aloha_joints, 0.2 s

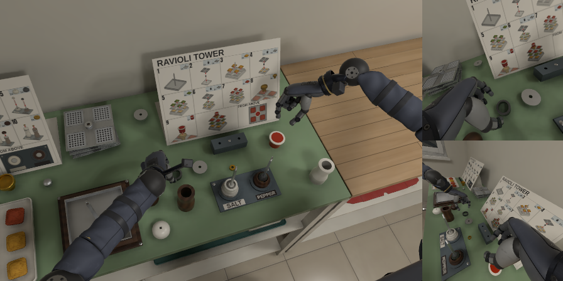R joints 93 50 -90 76 125 -62 -12, 600 -201 208, -29 35 -89, 77 64 0, 16, tips 15 25 124, 15 69 126, 6 43 74, -10 40 66, -21 39 59. L joints 84 46 -102 96 54 -41 77, 619 156 51, 1 -34 -94, -100 -4 0, 34, tips 15 -13 124, 15 -80 125, 6 -44 74, -10 -41 66, -21 -39 60. Torso joints 708. Base. Camera 158 266 1015, 46 -24 -85, -35 -93 7
[1.458, 0.807, -1.778, 1.677, 0.942, -0.712, 1.346, 0.35, 0.015, -0.013, 0.124, 0.015, -0.080, 0.125, 0.006, -0.044, 0.074, -0.010, -0.041, 0.066, -0.021, -0.039, 0.060, 1.618, 0.868, -1.565, 1.321, 2.184, -1.088, -0.218, 0.16, 0.015, 0.025, 0.124, 0.015, 0.069, 0.126, 0.006, 0.043, 0.074, -0.010, 0.040, 0.066, -0.021, 0.039, 0.059, 0.708, 0.000, 0.000, 0.000]

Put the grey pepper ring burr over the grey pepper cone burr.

[1.423, 0.776, -1.773, 1.658, 0.894, -0.707, 1.384, 0.35, 0.015, -0.013, 0.124, 0.015, -0.081, 0.125, 0.006, -0.044, 0.074, -0.010, -0.041, 0.066, -0.021, -0.039, 0.060, 1.618, 0.868, -1.565, 1.322, 2.184, -1.088, -0.218, 0.16, 0.015, 0.025, 0.124, 0.015, 0.068, 0.126, 0.006, 0.043, 0.074, -0.010, 0.040, 0.066, -0.021, 0.039, 0.059, 0.708, 0.000, 0.000, 0.000]
